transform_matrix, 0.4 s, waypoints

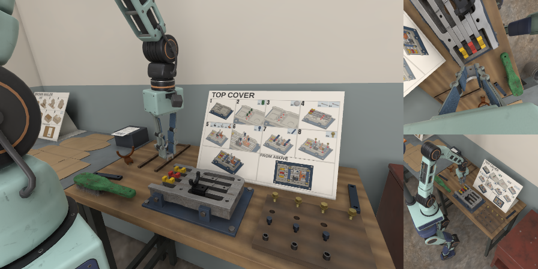R 394 158 113, 0 9 -100, -100 1 0, 23. Base. Camera 53 -311 360, 68 64 -34, 67 -74 -6
matrix: -0.007 -1.000 -0.004 0.394 -0.996 0.007 0.092 0.158 -0.092 0.005 -0.996 0.113; gripper: 0.023
base: 0.000 0.000 0.000

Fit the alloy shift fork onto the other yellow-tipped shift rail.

matrix: 0.238 -0.971 -0.027 0.428 -0.967 -0.240 0.087 0.035 -0.091 0.006 -0.996 0.114; gripper: 0.012
